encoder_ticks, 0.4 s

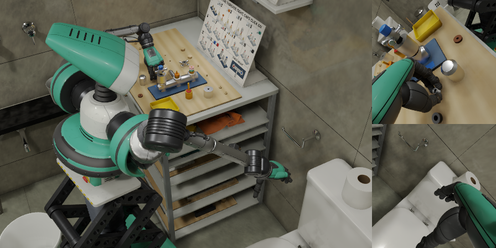R joints 25 146 -51 128 -7 12 128, 362 -468 933, 1 0 -100, 100 0 1, 96, tips 15 -12 123, 21 106 124, 4 106 125, -13 107 122, -28 104 102. L joints 99 67 -98 73 129 -87 -100, 491 375 864, 0 0 -100, 21 98 0, 4, tips 15 -36 124, 24 -55 125, 6 -55 125, -10 -40 64, -21 -39 58. Torso joints 200. Base. Camera -407 -1041 2045, 45 59 -67, 77 -63 -4
2336,3713,1466,3504,1967,2189,3510,96,15,-12,123,21,106,124,4,106,125,-13,107,122,-28,104,102,3176,2812,937,2883,3513,1062,914,4,15,-36,124,24,-55,125,6,-55,125,-10,-40,64,-21,-39,58,200,0,0,2048

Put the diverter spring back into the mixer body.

2336,3713,1465,3504,1967,2189,3509,96,15,-12,123,21,106,124,4,106,125,-13,107,122,-28,104,102,3204,2815,960,2893,3508,1026,950,0,16,-47,121,23,-49,124,6,-50,123,-10,-40,60,-20,-40,54,200,0,0,2048
